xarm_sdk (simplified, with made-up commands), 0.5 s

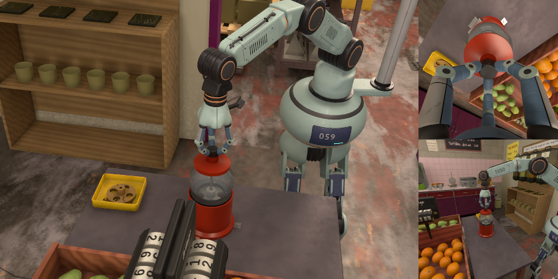R 453 -454 1040, -1 0 -100, 99 13 -1, 24, tips 0 -20 146, 17 10 146, -17 10 147. Camera 1507 -501 1786, -83 3 -56, 1 100 3
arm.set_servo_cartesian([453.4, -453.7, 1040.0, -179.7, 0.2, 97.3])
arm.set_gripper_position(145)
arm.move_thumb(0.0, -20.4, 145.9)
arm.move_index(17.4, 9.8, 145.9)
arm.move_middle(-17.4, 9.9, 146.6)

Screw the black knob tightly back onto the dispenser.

arm.set_servo_cartesian([453.1, -453.7, 1040.9, -179.7, 0.4, 34.0])
arm.set_gripper_position(56)
arm.move_thumb(0.0, -1.9, 136.4)
arm.move_index(-5.7, -3.3, 131.2)
arm.move_middle(6.2, -3.9, 131.2)
